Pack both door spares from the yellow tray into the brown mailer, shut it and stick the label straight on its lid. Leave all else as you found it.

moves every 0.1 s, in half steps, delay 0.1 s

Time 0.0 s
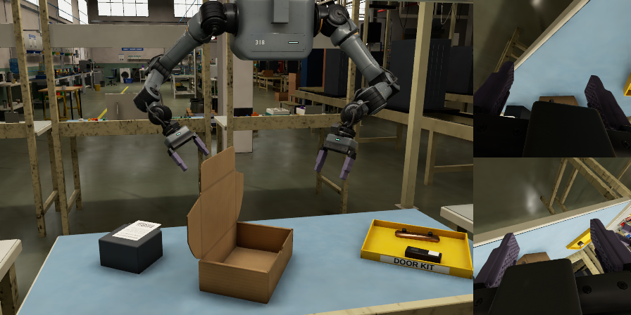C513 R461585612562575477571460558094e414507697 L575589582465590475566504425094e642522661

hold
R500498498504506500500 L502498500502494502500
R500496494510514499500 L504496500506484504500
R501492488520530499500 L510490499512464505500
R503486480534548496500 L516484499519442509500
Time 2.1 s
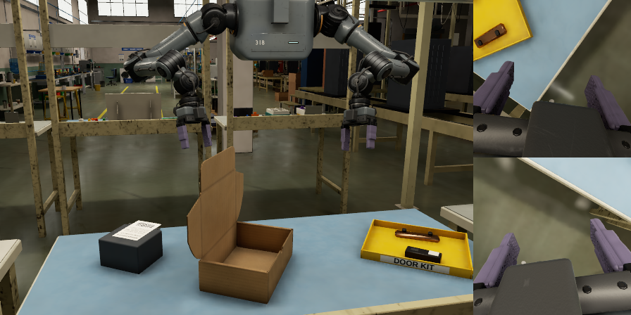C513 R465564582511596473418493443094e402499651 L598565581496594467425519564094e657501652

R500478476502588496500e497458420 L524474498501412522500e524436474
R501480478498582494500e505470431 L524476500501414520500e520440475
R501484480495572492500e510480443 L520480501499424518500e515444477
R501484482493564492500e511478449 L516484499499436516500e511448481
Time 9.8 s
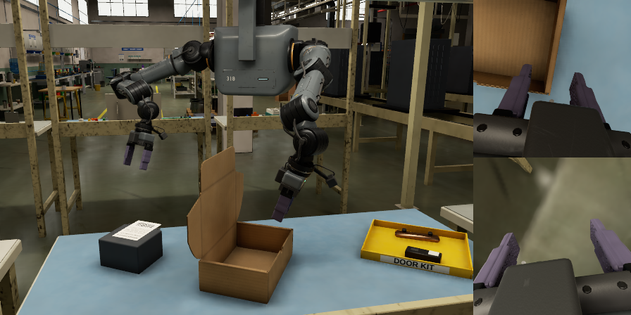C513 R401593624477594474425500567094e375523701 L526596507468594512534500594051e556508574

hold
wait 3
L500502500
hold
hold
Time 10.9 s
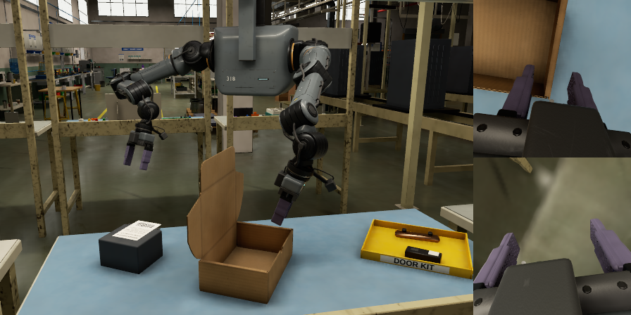C513 R401593624477594474425500567094e375523701 L524601507467594512534500594045e555511575

L480552507
L482546503498500500494
L488534503
L494518502500500500495
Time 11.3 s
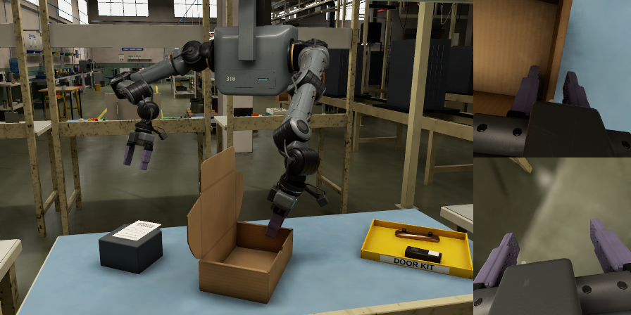C513 R401593624477594474425500567094e375523701 L520611509468594512534500594028e552518577

L498506500
hold
hold
L500500500500500500494
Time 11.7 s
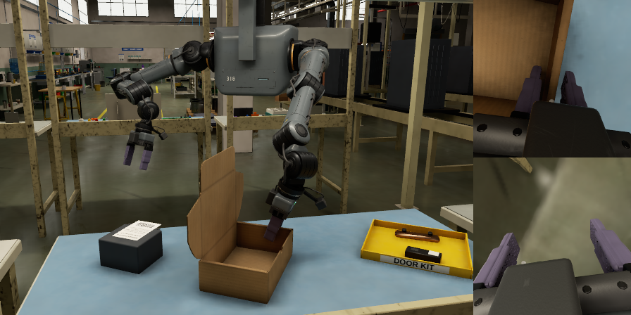C513 R401593624477594474425500567094e375523701 L520612509468594512534500594023e551519578

hold
L500500500500500500494
hold
L500500500500500500494
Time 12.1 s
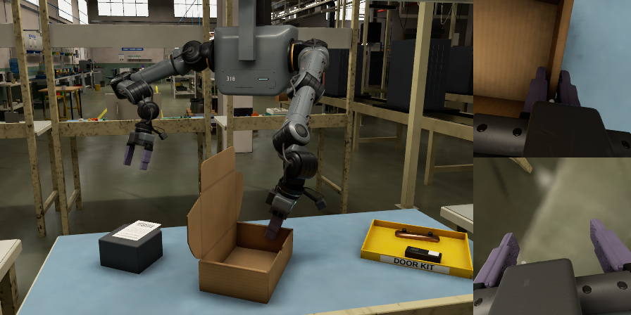C513 R401593624477594474425500567094e375522701 L520612509468594512534500594014e551519578

hold
L500500500500500500495
hold
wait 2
L496502504498494502500e510490493
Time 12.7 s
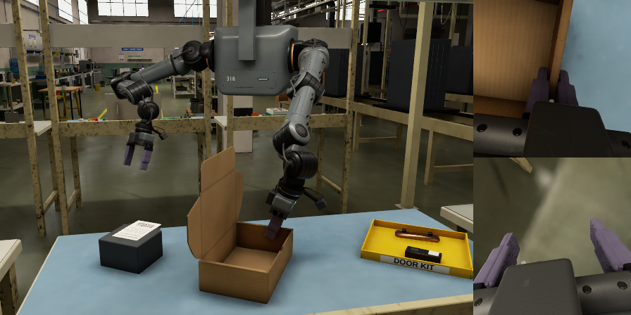C513 R401593624477594474425500567094e375522701 L520612509468594512534500594013e551519578

L493504513500488500500e517484491
L488506525502482500500e535482488
L482506533502480500500e563484484
L477504540502478500500e585492488
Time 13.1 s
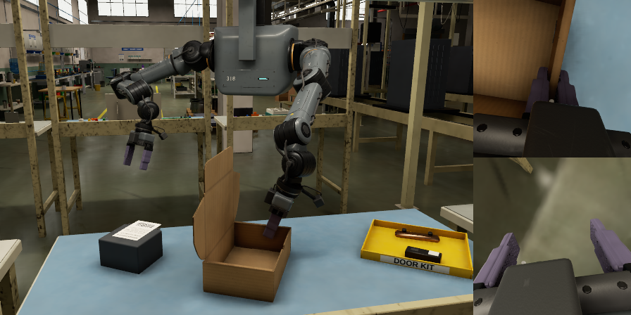C513 R401593624477594474425500567094e375522701 L518612512467594507522500598013e560515575

L469504546500468500500
L463502551500460500500
L461502549500456502500
L461502543500456502500
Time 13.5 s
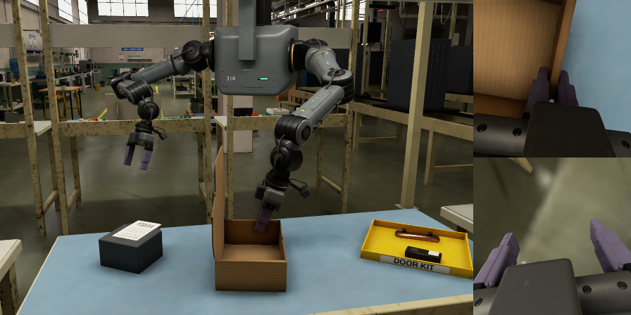C513 R401593624477594474425500567094e375522701 L510612523467594496489501599013e579517575

L462502539502456502500
L460502537502456502500
L460502533500456502500
L462502529500456500500
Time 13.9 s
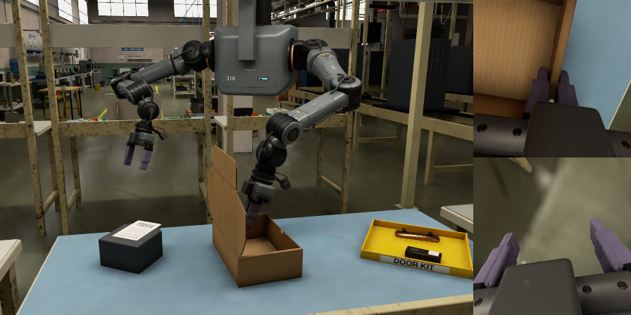C513 R401593624477594474425500567094e375522701 L502611530469594486460500591013e583522578

L466502524502458500500
L465502522500458500500
L467502516500456500500
L469502514500456500500
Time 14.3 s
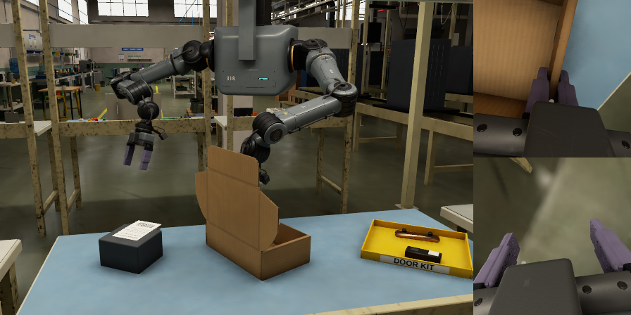C513 R401593624477594474425500567094e375522701 L494611535477594475428500570013e578527579

L471502512500458500500
L475502510500458500500
L476502506500456500500
L480502501500456500500
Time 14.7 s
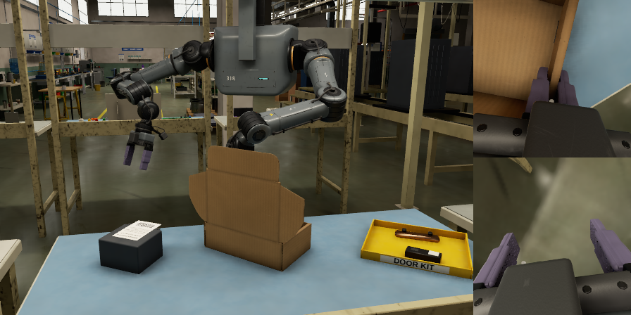C513 R401593624477594474425500567094e375522701 L489611536485594469411500545013e569530580

L482502499500456500500
L486502499500458500500
L490502499500462500500e460500505
L494502498500468500500
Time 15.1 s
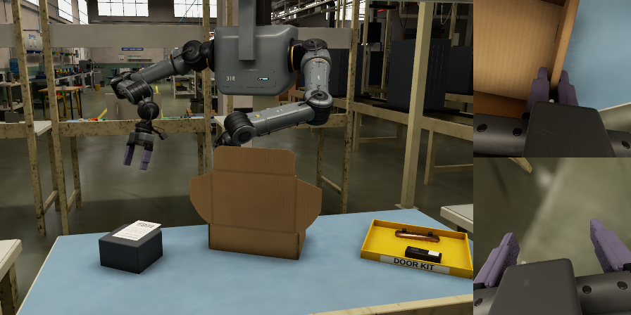C513 R401593624477594474425500567094e375522701 L485611536495594466401500514013e559532582

L498502498500478500500
L500502498500488500515
L500502498500494500500
hold
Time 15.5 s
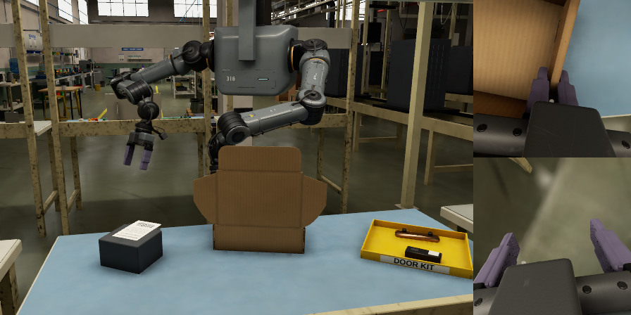C513 R401593624477594474425500567094e375522701 L485611536499594466400500503013e555532583

hold
L500502500
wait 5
L500498498
hold
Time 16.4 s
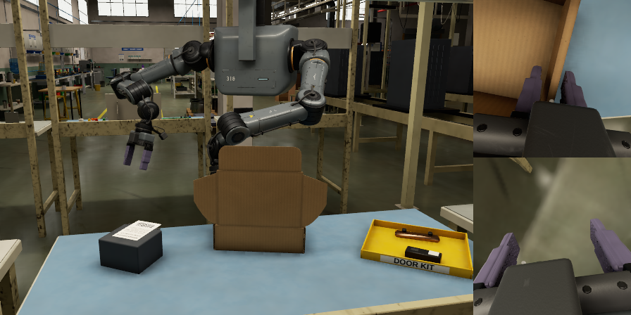C513 R401593624477594474425500567094e375522701 L485612536499594466400500503028e555532583

hold
L500498502500500500536
L500490504
L502480506
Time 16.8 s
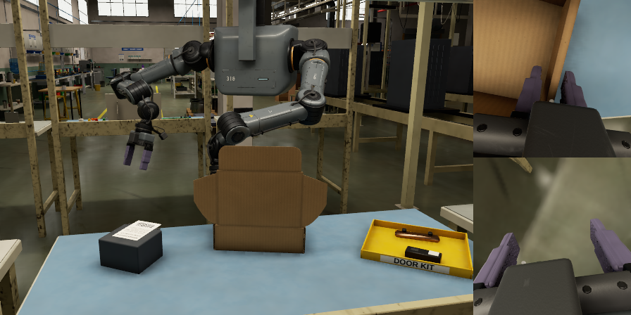C513 R401593624477594474425500567094e375522701 L485611536499594466400500503028e556532583

L513464507500500502500
L530452506498498504500
L556448496497496508500
L577450489497494512500
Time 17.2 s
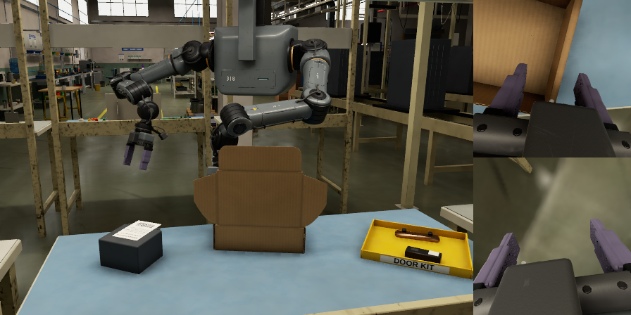C513 R401593624477594474425500567094e375522701 L489602537497593465400497502064e566531581

L595458480497492514500
L605468475495492516500e627490510
L610478473495488514500
L614484472497486512500
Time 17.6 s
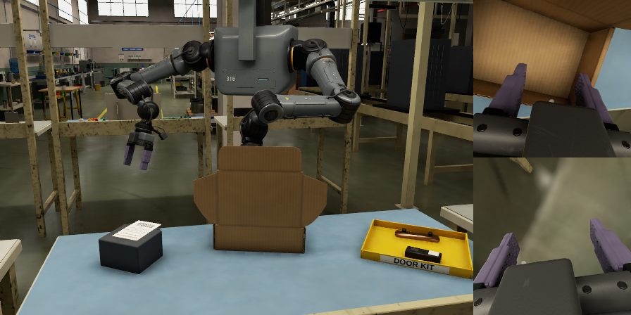C513 R401593624477594474425500567094e375522701 L514593532488591460401485494064e592530583

L614492472499482508500
L616498472498480506500
L616506472498476504500
L616512472500474502500e564478530
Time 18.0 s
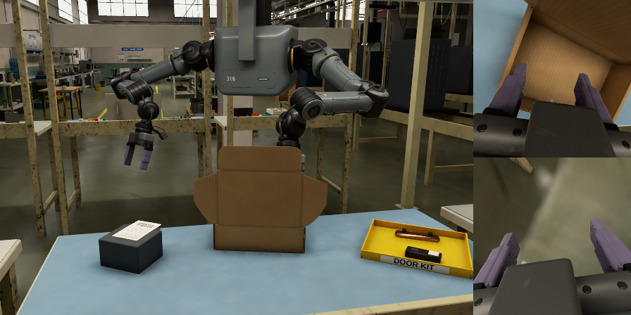C513 R401593624477594474425500567094e375522701 L541592526490590457404479479064e613526591

L616516470502470500500e552476525
L616518468502468498500
L614520468504468498500
L616522466506466496500
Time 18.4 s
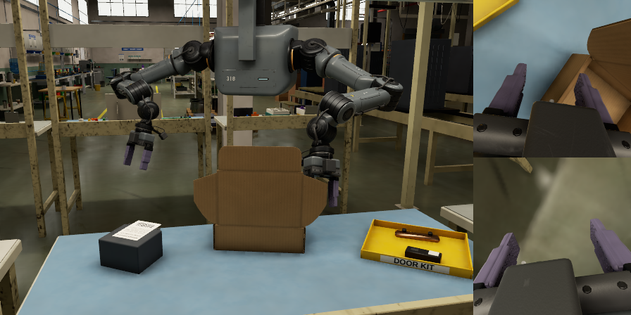C513 R401593624477594474425500567094e375522701 L563596520499591458410480460064e622522596

L616522464506464496500
L614520460508462493500
L613516458510462493500
L607510457510462493500
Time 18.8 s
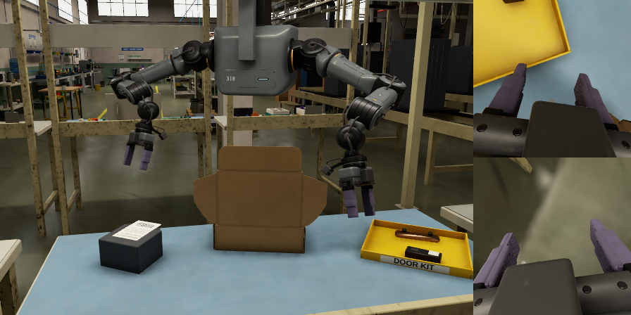C513 R401593624477594474425500567094e375522701 L593601510515593466427488432064e621522595

L597506457510464493500e462490466
L582502463508470495500e457486463
L556500472506478496500
L533500484504486498500
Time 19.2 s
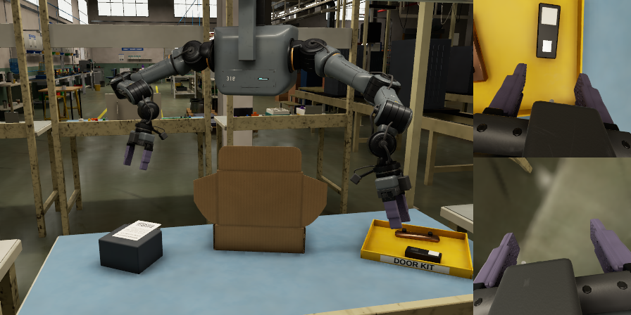C513 R401593624477594474425500567094e375522701 L610602503525594476444494418064e613520588

L512500493
L502498498500500498500
hold
hold
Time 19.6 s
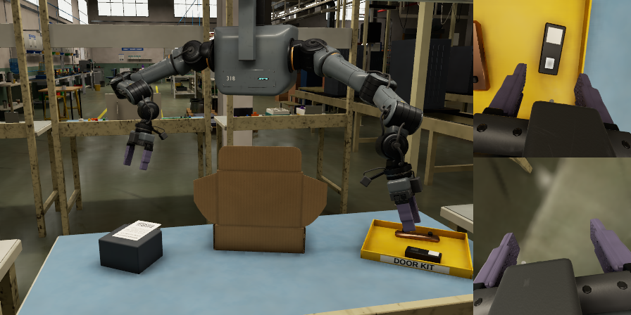C513 R401593624477594474425500567094e375522701 L613601502527594478447496416064e611519587

L504508496500500500495
L510516493
L517528489
L525540484
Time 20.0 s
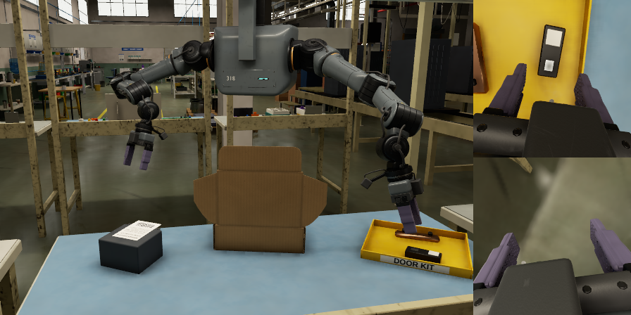C513 R401593624477594474425500567094e375522701 L615605500527594479447496415059e609520586

L529550484
L527552482
L521546485498500500500
L513536487
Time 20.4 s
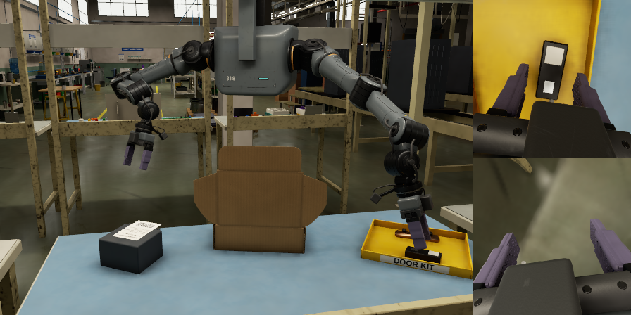C513 R401593624477594474425500567094e375522701 L621616497526594478447495415059e596522581

L508526493
L502518500
hold
hold
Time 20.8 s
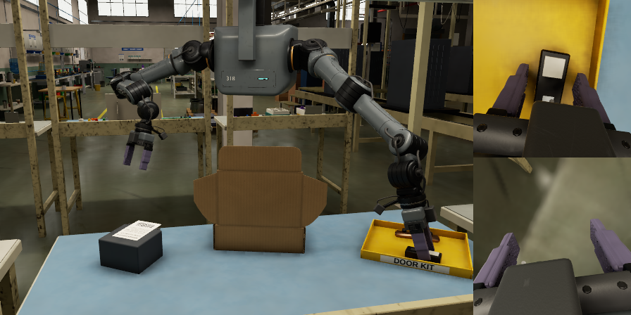C513 R401593624477594474425500567094e375522701 L622620496526594478447495415059e590523579

L498500498
L498502500500500500494
hold
L500500500
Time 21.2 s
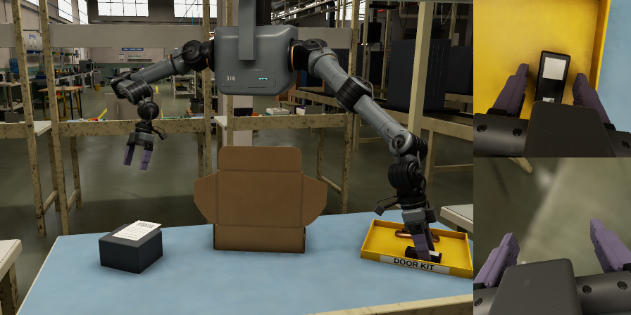C513 R401593624477594474425500567094e375522701 L622620496526594478447495415059e590523579

hold
hold
L500500500500500500494
hold
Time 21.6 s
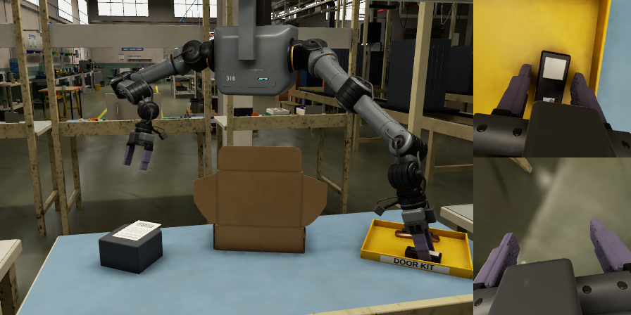C513 R401593624477594474425500567094e375522701 L622620496526594478447495415047e590523579

L500500500500500500494
hold
L500500500500500500494
hold
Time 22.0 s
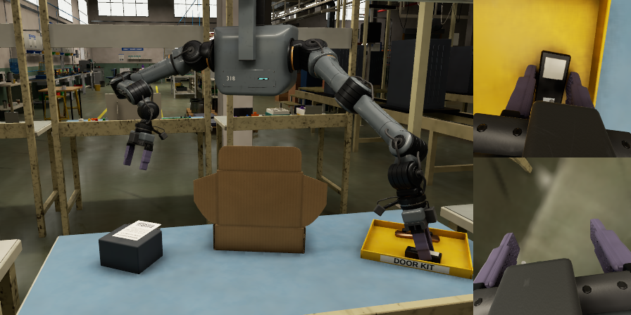C513 R401593624477594474425500567094e375522701 L622620496526594478447495415035e590523579

L500500500500500500494
hold
L500500500500500500494
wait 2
L500490498e508500501
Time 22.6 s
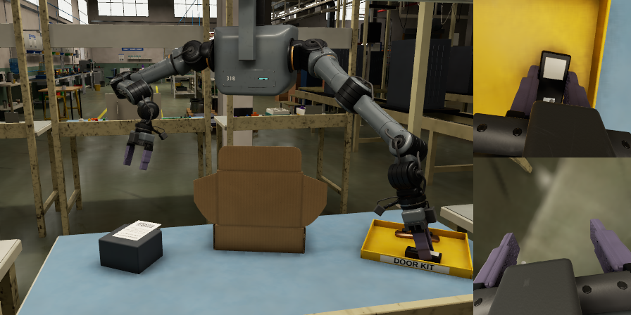C513 R401593624477594474425500567094e375522701 L622620496527594478447495415034e590523579

L500478498e518496503
L496464500e545492511
L487456509502504500500
L469456522504512502500
